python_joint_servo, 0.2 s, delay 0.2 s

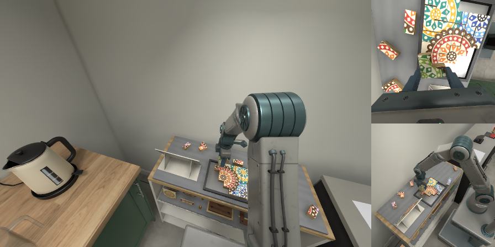R joints -21 30 -9 112 6 39 87, 514 110 920, -1 -1 -100, -98 -20 1, 58. Torso joints 532. Base. Camera 6 174 1556, 75 22 -62, 28 -96 0
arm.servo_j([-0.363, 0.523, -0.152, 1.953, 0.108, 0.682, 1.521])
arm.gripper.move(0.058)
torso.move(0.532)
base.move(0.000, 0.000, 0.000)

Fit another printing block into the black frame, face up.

arm.servo_j([-0.466, 0.636, -0.190, 1.876, 0.173, 0.645, 1.768])
arm.gripper.move(0.048)
